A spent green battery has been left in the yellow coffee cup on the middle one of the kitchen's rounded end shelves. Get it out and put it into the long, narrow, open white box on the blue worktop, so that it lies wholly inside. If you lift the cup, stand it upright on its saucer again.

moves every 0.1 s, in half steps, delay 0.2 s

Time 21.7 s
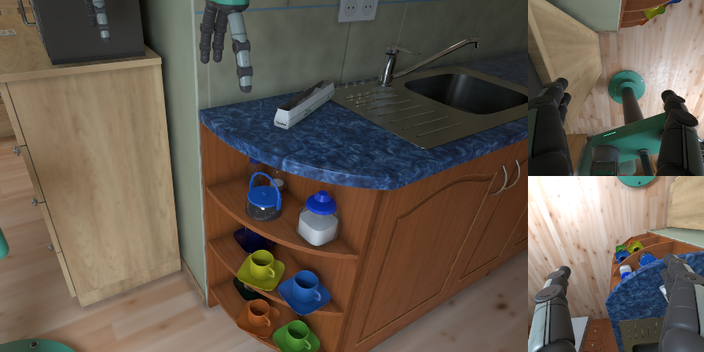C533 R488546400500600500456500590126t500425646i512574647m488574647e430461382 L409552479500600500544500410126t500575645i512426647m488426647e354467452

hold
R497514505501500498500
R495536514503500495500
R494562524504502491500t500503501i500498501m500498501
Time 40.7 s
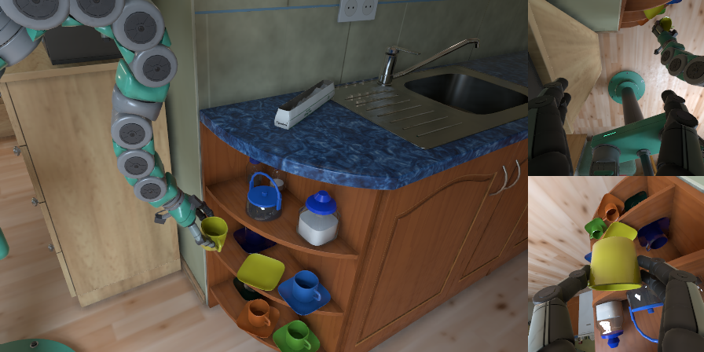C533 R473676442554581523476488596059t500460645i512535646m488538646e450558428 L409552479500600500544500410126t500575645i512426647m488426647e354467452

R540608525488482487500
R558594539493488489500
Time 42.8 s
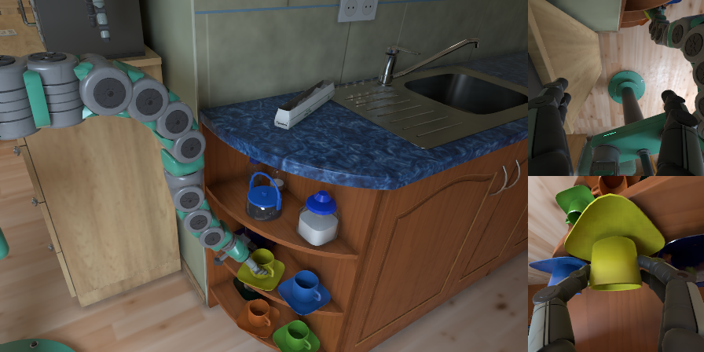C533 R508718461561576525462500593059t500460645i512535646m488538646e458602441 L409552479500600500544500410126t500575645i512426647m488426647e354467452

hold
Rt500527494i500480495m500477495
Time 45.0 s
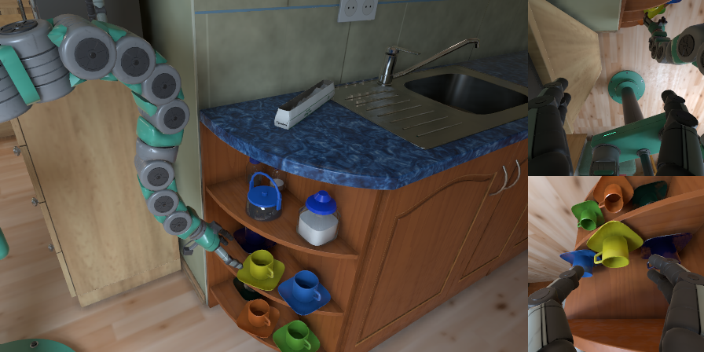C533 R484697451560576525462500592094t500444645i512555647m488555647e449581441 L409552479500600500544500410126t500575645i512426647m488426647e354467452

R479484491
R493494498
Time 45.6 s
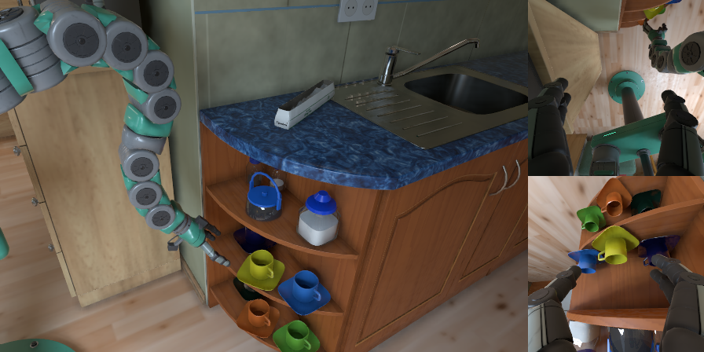C533 R478692449561576525462500593099t500441645i512557647m488558647e446578440 L409552479500600500544500410126t500575645i512426647m488426647e354467452

hold
hold
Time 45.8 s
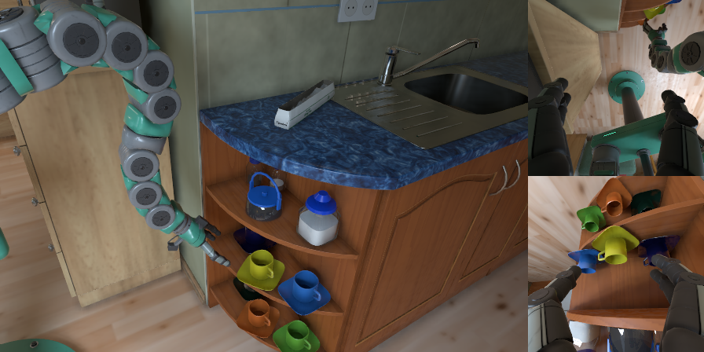C533 R478693449561576525462500593099t500441645i512557647m488558647e446578440 L409552479500600500544500410126t500575645i512426647m488426647e354467452

hold
hold
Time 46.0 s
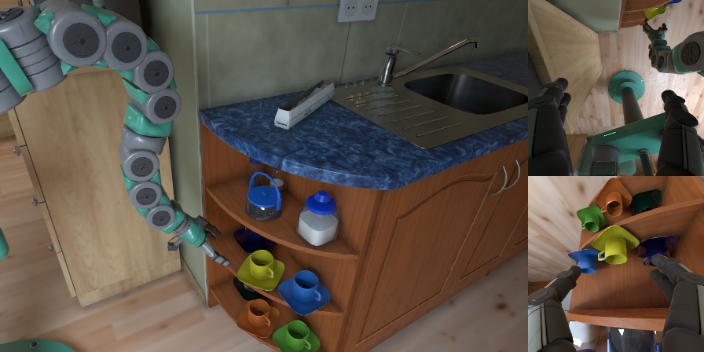C533 R478693449561576525462500593099t500441645i512557647m488558647e446578440 L409552479500600500544500410126t500575645i512426647m488426647e354467452

hold
hold
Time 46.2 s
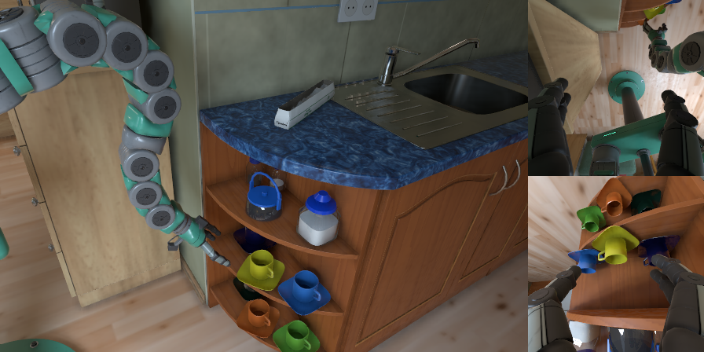C533 R478693449561576525462500593099t500441645i512557647m488558647e446578440 L409552479500600500544500410126t500575645i512426647m488426647e354467452

done
